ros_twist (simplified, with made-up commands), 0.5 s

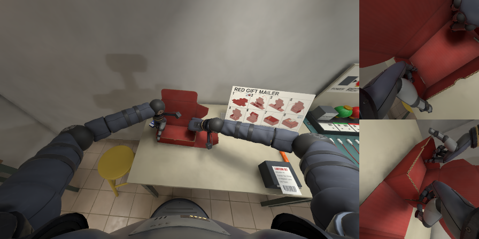R 569 -98 820, 49 -16 -86, 23 97 -4, 0, tips 15 36 106, 20 50 106, 7 45 61, -10 43 56, -22 42 51. L 522 112 837, -46 18 -87, -87 10 48, 74, tips 15 13 123, 16 -106 124, 5 -48 79, -9 -40 65, -21 -39 60. Base. Head 0 50. Camera 124 -1 1443, 64 0 -77, 0 -100 0

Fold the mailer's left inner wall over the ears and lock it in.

right_twist: {linear: {x: 0.000, y: 0.000, z: 0.000}, angular: {x: 0.00, y: 0.00, z: 0.00}}
right_gripper: {position: 0.000}
right_thumb: {thumb_x: 0.001, thumb_y: 0.000, thumb_z: -0.002}
right_index: {index_x: 0.000, index_y: 0.000, index_z: 0.002}
right_middle: {middle_x: 0.000, middle_y: 0.000, middle_z: 0.000}
right_ring: {ring_x: 0.000, ring_y: 0.000, ring_z: 0.000}
right_little: {little_x: 0.000, little_y: 0.000, little_z: 0.000}
left_twist: {linear: {x: 0.000, y: 0.000, z: 0.000}, angular: {x: 0.00, y: 0.00, z: 0.00}}
left_gripper: {position: 0.070}
left_thumb: {thumb_x: 0.000, thumb_y: 0.000, thumb_z: 0.000}
left_index: {index_x: 0.000, index_y: 0.000, index_z: 0.000}
left_middle: {middle_x: 0.009, middle_y: 0.010, middle_z: -0.019}
left_ring: {ring_x: -0.001, ring_y: -0.005, ring_z: 0.007}
left_little: {little_x: 0.000, little_y: 0.000, little_z: 0.000}
cmd_vel: {linear: {x: 0.000, y: 0.000}, angular: {z: 0.000}}
head: {pan: 0.00, tilt: 0.00}
